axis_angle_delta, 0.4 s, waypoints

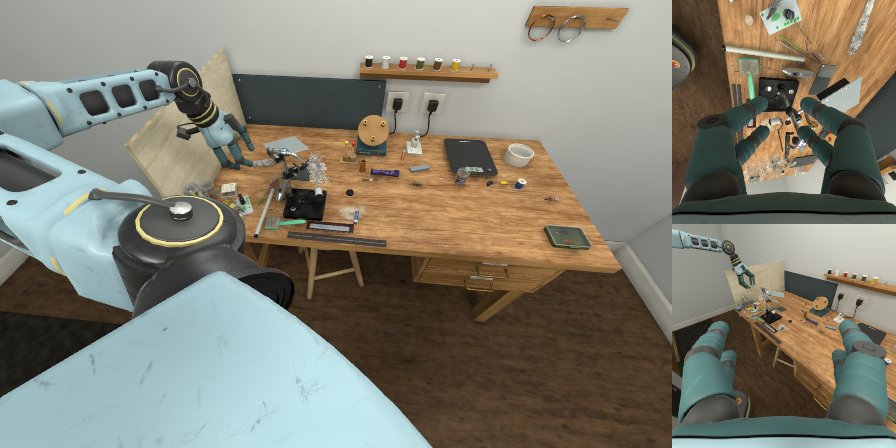R 543 -93 416, -5 97 -23, 100 5 -1, 112, tips 19 -66 131, 19 66 131, -19 66 131, -19 -66 131. L 262 638 240, 35 5 -94, 54 81 24, 33, tips 19 24 131, 19 -25 131, -19 -25 131, -19 25 131. Camera 100 60 659, 39 48 -79, 78 -63 0

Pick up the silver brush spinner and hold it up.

right position: 0.0 0.0 0.0; rotation: 0.76 -0.65 -0.07 0.1
left position: 1.2 2.9 -6.2; rotation: -0.33 -0.25 0.91 29.3; gripper: 3.3; thumb: 0.0 0.0 0.0; index: 0.0 0.0 0.0; middle: 0.0 0.0 0.0; ring: 0.0 0.0 0.0
